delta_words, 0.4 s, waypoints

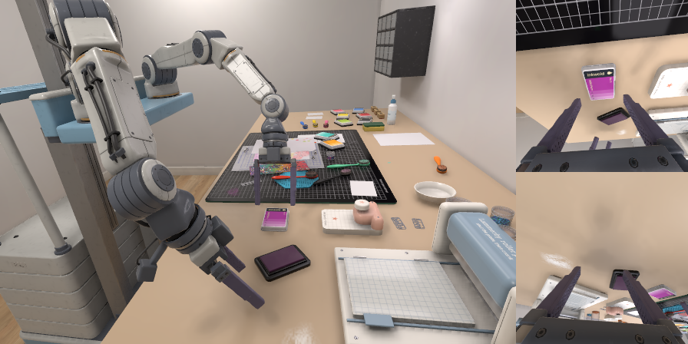R -49 364 376, 46 87 19, -38 0 92, 80. L 16 362 648, -8 88 -46, 99 0 -16, 80. Camera 420, -3 39 92, 100 8 0

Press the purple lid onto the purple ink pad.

R right 36 up 1 away 88 ccw 1 L right 0
